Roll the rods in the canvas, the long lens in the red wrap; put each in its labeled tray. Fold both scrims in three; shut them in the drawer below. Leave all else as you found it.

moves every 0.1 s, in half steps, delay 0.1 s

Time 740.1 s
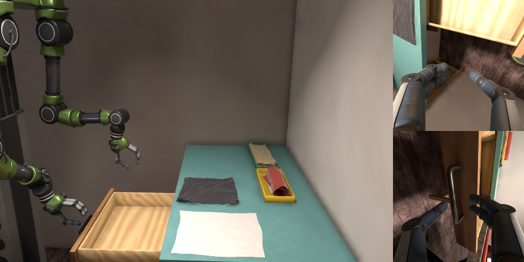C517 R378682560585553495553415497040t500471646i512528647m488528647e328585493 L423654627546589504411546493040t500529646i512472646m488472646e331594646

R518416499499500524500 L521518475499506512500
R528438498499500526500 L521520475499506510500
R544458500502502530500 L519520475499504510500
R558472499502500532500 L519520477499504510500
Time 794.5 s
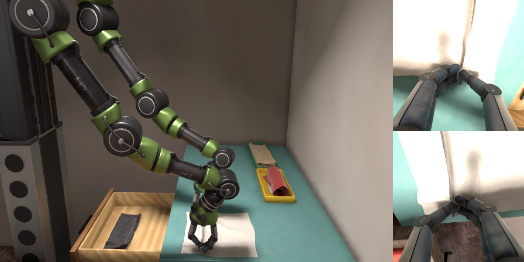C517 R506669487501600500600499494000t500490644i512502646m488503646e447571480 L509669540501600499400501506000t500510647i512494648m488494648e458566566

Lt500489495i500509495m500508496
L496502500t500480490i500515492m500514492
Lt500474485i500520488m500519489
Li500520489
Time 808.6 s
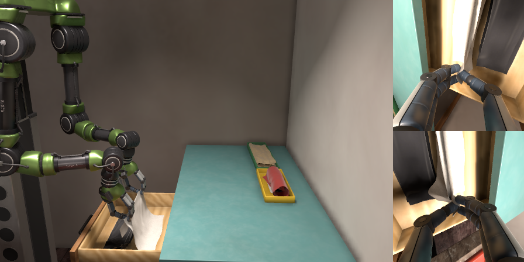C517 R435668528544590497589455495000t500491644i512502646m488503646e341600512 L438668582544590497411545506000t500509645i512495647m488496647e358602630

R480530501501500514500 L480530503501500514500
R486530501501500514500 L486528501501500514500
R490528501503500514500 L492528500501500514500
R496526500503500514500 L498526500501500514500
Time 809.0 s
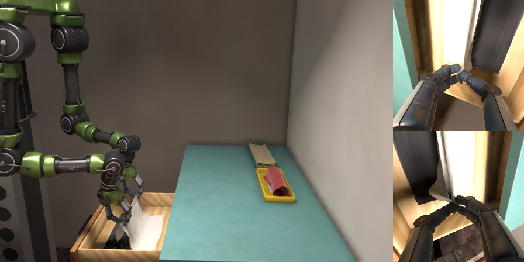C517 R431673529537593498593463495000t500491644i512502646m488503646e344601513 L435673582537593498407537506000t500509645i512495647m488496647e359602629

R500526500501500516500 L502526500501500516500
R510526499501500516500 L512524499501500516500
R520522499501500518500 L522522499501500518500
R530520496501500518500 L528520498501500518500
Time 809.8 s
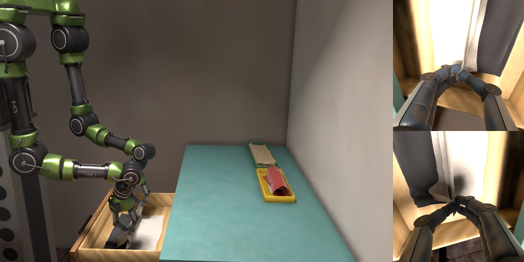C517 R437682528519598499598481494000t500491644i512502646m488503646e363602516 L441682582518598499402518506000t500509645i512496647m488496647e375601620

R526522499501500512500 L528520498501500514500
R528522498501500512500 L528522498501500512500
R528520498501500514500 L528520498501500512500
R528520498501500514500 L526520499501500512500
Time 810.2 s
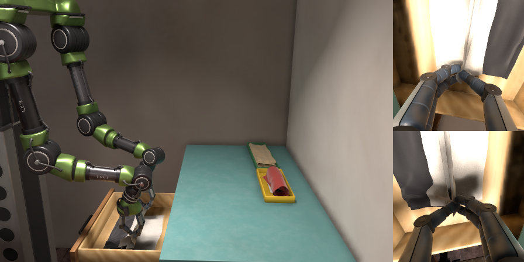C517 R442685528511599500599489494000t500491644i512502646m488503646e373601517 L446685582510599499401510506000t500509645i512496647m488496647e385599616

R526518499501500512500 L526518501501500512500
R524520499501500512500 L524520501501500512500
R524518499501500510500 L522518501501500512500
R522518499501500510500 L522518499501500512500
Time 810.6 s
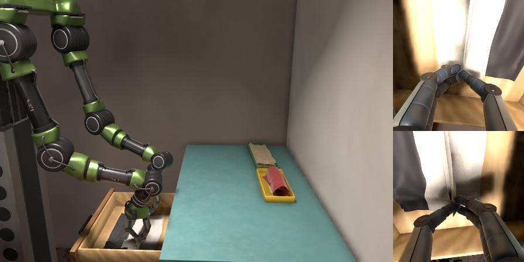C517 R447689528503600500600497494000t500491644i512502646m488503646e384598518 L450689581503600499400503506000t500509645i512496647m488496647e396595612

R522516499501500510500 L520516499501500510500
R516512499501500510500 L516512499500500508500
R512508499 L510508501500500506500
hold
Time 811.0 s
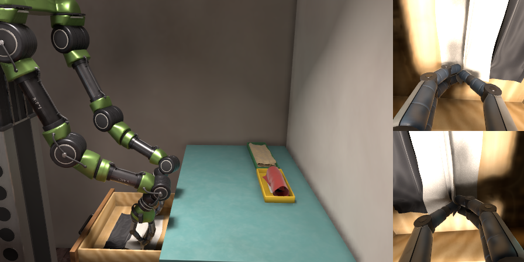C517 R450692527497600501600503494000t500491644i512502646m488503646e394595519 L453692581497600500400497506000t500509645i512496647m488496647e405591609

hold
L498498500
hold
hold
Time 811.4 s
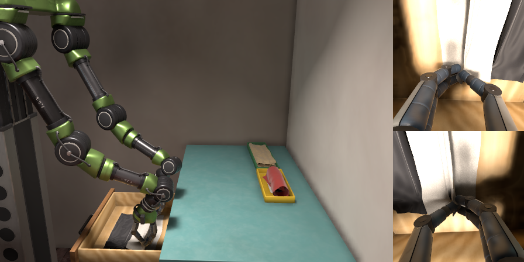C517 R450692527497600501600503494000t500491644i512502646m488503646e395594519 L454692581496600500400496506000t500509645i512496647m488496647e406590608

hold
hold
hold
hold
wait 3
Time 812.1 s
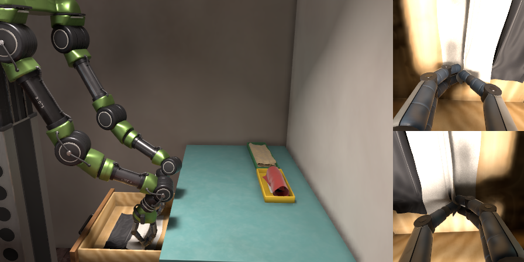C517 R451692527497600501600503494000t500491644i512502646m488503646e395594519 L454692581496600500400496506000t500509645i512496647m488496647e407590608

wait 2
R502500500500498502500 L502500502
R506502500 L506502502502500502500
R510502499498500504500 L510502501
R510502497498500504500 L510502499
L506500500500502502500
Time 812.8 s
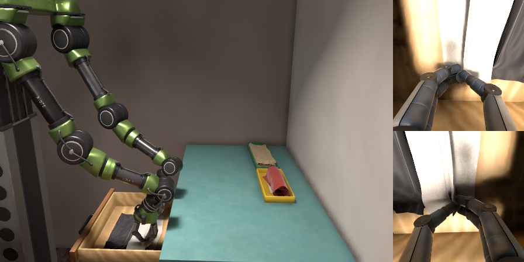C517 R452693527495600500600505494000t500491644i512502646m488503646e399592519 L455693581495600501400495506000t500509645i512496647m488496647e411587607

hold
hold
hold
hold
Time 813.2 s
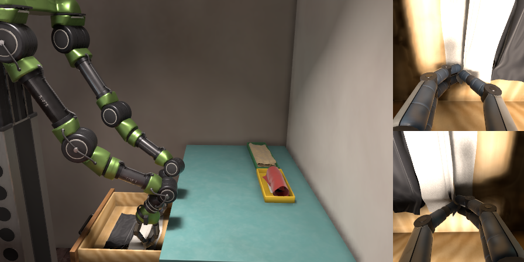C517 R453693527494600500600506494000t500491644i512502646m488503646e400592520 L456693581495600501400495507000t500509645i512496647m488496647e412586606

hold
hold
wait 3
R500498500500500494500i500485492m500483491 L500498502500500494500
R504498500499500490500t500514493i500493495m500491494 L502496502499498490500t500484491i500512493m500510494
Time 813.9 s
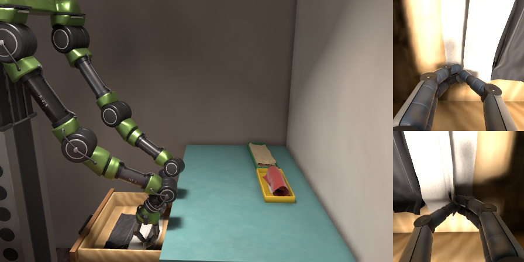C517 R453693527494600500600506494000t500491644i512502646m488503646e400592520 L456693581495600501400495507000t500509645i512496647m488496647e412586606

R504496500499500486500t500497499i500509500m500508499 L502496502499498486500t500502498i500494498m500493499
R504494500499500484500t500484501i500518501m500521501 L504494502499500484500t500516500i500481500m500483500
R504496500499500484500t500480502i500521501m500521501 L504494500499500484500t500520501i500480500m500480500
R506496502499500484500i500518501m500517501 L506494500499500484500i500482501m500482501
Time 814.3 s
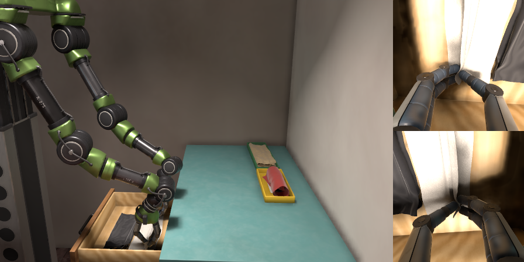C517 R454693527502600500600498494014t500483644i512513646m488514646e394595519 L457693581502600500400502506013t500516645i512486646m488487646e405591609

R506496502499500484500t500493500i500510500m500508500 L506494500499500484500t500507500i500491500m500490500
R506496500499500484500m500503500 L506496500499500484500i500497500m500496500
R506494500499500484500i500501500 L504496500499500484500
R504494500499500484500 L506496500497500484500
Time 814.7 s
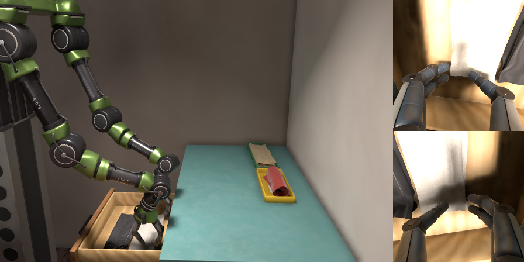C517 R455692527511599499599489494037t500472645i512526646m488526647e388597519 L459692581511599500401511506036t500527645i512474646m488474646e399594611

R504494500499500484500t500501500 L504496502499500484500
R504496500499500484500 L506494502499500484500
R506496500499500484500 L504494502499498484500
R506496500499500484500 L506494500497498486500
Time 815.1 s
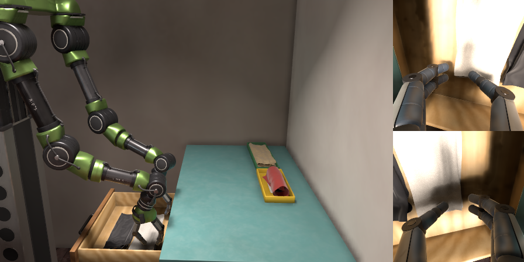C517 R457691527520598499598480494036t500473645i512526646m488526647e383598518 L460691581520598499402520506036t500527645i512474646m488474646e394596613

L504496500499500490500
L502498500500500494500
hold
L498500500
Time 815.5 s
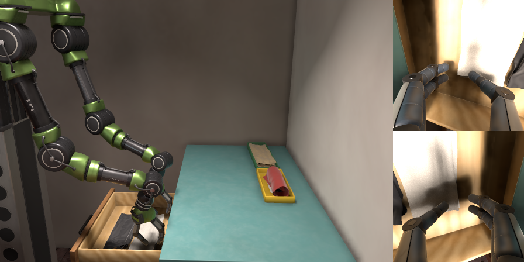C517 R457691527526597498596474495036t500473645i512526646m488526647e381599518 L461691581526597499403526505036t500527645i512474646m488474646e392597613

hold
hold
R498492502500500498500 L496492500500500498500
R496486502500502496500 L494484500500500496500
R494472502500502494500 L490470501500502494500
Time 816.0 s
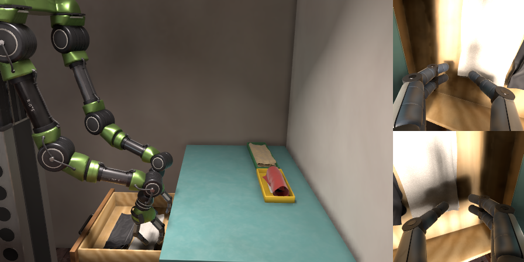C517 R458691527526597498596474495036t500473645i512526646m488526647e380599518 L461690581526596499404526505036t500527645i512474646m488474646e390597614

R490462501499500490500 L486456501499502490500
R486452501499500490500 L482446501499502488500
R482448501499500488500 L480438501499500488500
R478444503499500486500 L478432507499500486500
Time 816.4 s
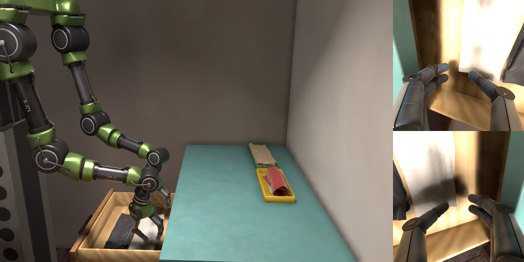C517 R456684527531595498595469494036t500473645i512526646m488526647e372601517 L459683581531595498405531506036t500527645i512474646m488474646e382600617

R472440504499500484500 L477426513499500486500
R466436508499500480500 L475424525499500484500
R459432510499500478500 L476422535499500484500
R453438515499500476500 L478430543499500486500
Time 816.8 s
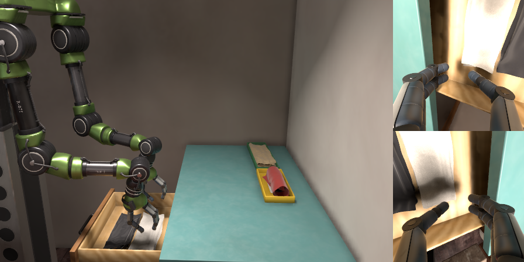C517 R452674528540592498591460494036t500473645i512526646m488526647e359602516 L455671583539592497408539506036t500527645i512474646m488474646e371602622

R447446515499500476500 L485438549499500488500
R443460519499500476500 L489448557499500490500
R439470521499500476500 L492454565499500490500
R433478526499500474500 L494460574499498490500
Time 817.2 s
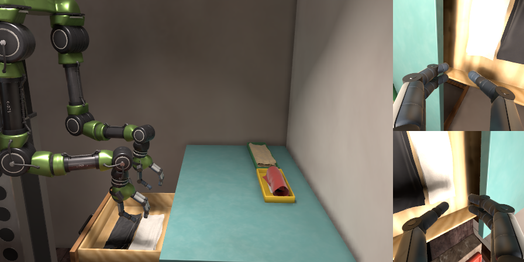C517 R444665531552585497585448495036t500473645i512526646m488526647e344601512 L453661592545589497411546506036t500527645i512474646m488474646e363602626

R427482528499500474500 L495464582499498490500
R422486532499500474500 L497468592501498490500
R420488534501500474500 L497474596502500492500
R432494532501498478500 L501482586502500492500
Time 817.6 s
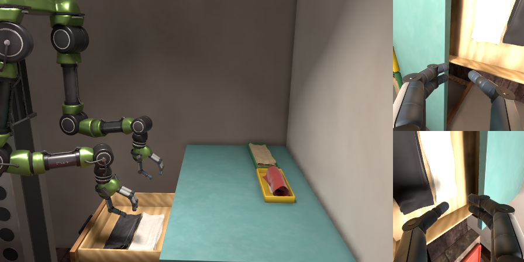C517 R432662536564577495576436495036t500473645i512526646m488526647e329596502 L453655606550586496414551505036t500527645i512474646m488474646e356601628

R447496525501498484500 L500490566
R469500514 L500496538
hold
hold
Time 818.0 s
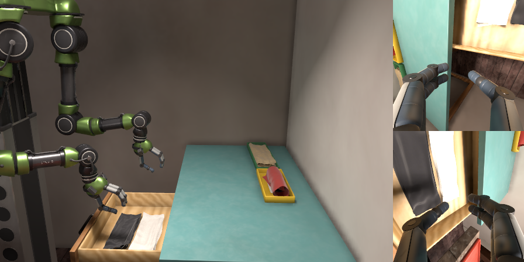C517 R424662540571571496571429496036t500473645i512526646m488526647e326594494 L453653616553585496415553505036t500527645i512474646m488474646e353601627

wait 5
L500500500
hold
hold
B496502500
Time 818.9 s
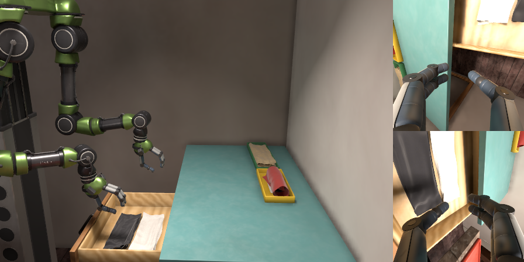C517 R424662540571571496571429496036t500473645i512526646m488526647e326594494 L453653617553585497415553505036t500527645i512474646m488474646e353601627

B485506500
B470512500
B458517500
B452520500
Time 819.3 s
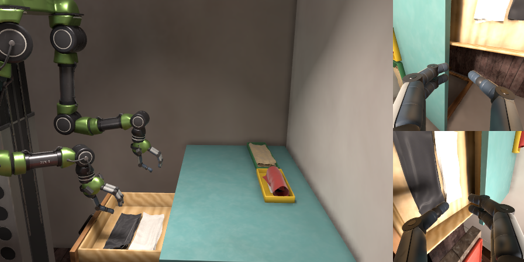C517 R417662543570571496571430495036t500473645i512526646m488526647e315593499 L446653620552585497415552505036t500527645i512474646m488474646e342601632

L492496504 B453520500
B460517500
B474511500
B490505500
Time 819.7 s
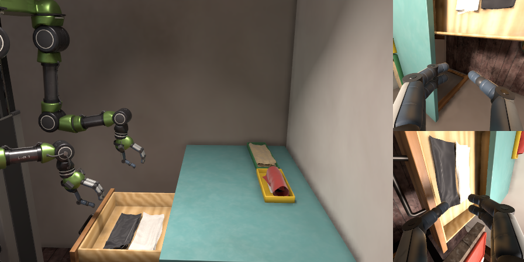C517 R396661553571570496570429496036t500473645i512526646m488526647e299594507 L426652630553585496416553505036t500527645i512474646m488474646e326601640

hold
hold
hold
hold
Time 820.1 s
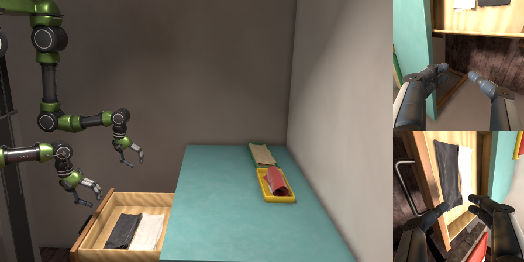C517 R398662553570571496571430495036t500473645i512526646m488526647e299594508 L427653629552585497415552505036t500527645i512474646m488474646e327601640

hold
hold
hold
hold
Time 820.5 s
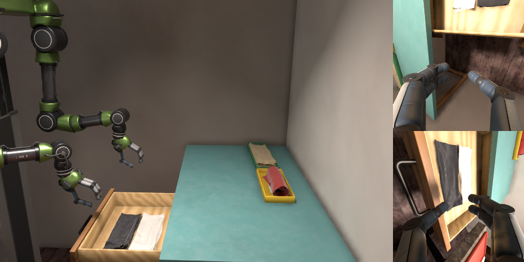C517 R396662553571571496570429496036t500473645i512526646m488526647e299594508 L426653630553585497415553505036t500527645i512474646m488474646e326601640

hold
hold
hold
R496500500
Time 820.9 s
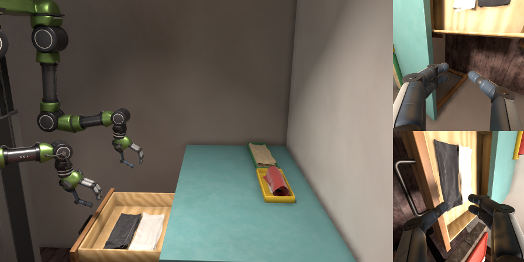C517 R397662553571571496571429496036t500473645i512526646m488526647e299594508 L427653630553585497415553505036t500527645i512474646m488474646e326601640

R486502503500500496500
R472508506500500492500
R451518511499500486500
R435528516499500480500
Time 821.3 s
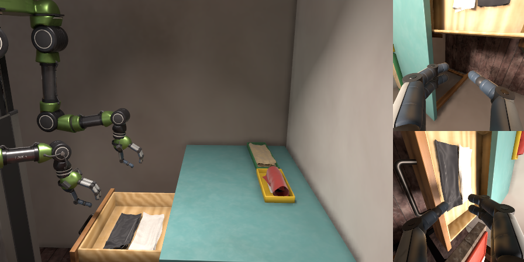C517 R394663553572569496569427496036t500473645i512526646m488526647e299592503 L426653630553585497415553505036t500527645i512474646m488474646e326601640

R429536518499500476500
R431542518499500476500
R439548515499500478500
R449552515499500482500
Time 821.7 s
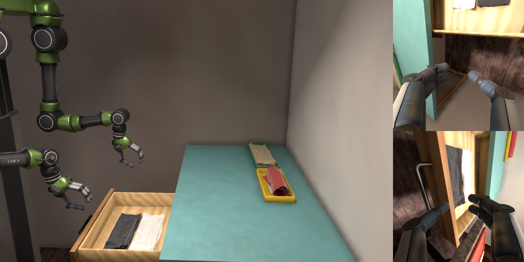C517 R383668556581559495558419496036t500473645i512526646m488526647e311590488 L426653630553585497415553505036t500527645i512474646m488474646e326601640

R457558516499500484500
R463562514499500486500
R473562512499500490500
R484560509500500492500
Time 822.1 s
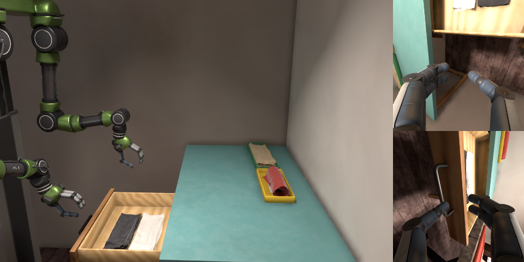C517 R376678559586550494550413497036t500473645i512526646m488526647e325593488 L426653630553585497415553505036t500527645i512474646m488474646e326601640

R498554504500500494500
R508550504
R514542501
R518534499
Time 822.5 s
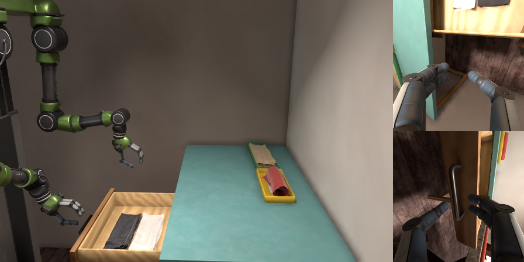C517 R376687560588547494547412497036t500473645i512526646m488526647e327595494 L426653630553585497415553505036t500527645i512474646m488474646e326601640

R522528499
R526524499
R532520498
R534516498
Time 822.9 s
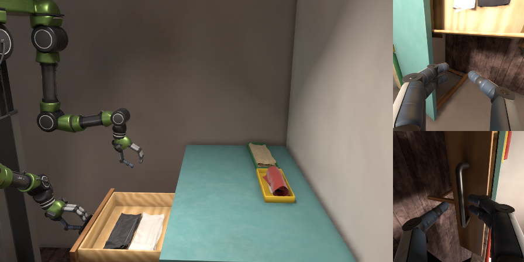C517 R380692559588547494547412497036t500473645i512526646m488526647e323596498 L426653630553585497415553505036t500527645i512474646m488474646e326601640

R530510498
R522504499
R514500499
hold
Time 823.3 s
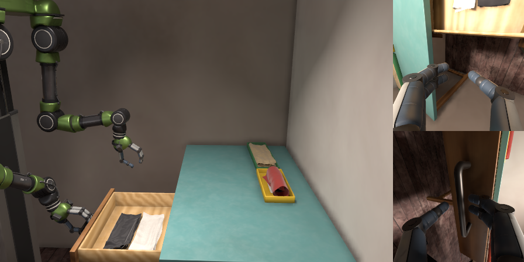C517 R385694559588547494547412497036t500473645i512526646m488526647e320597501 L426653630553585497415553505036t500527645i512474646m488474646e326601640

hold
hold
hold
Rt500504500i500496500m500495500
hold
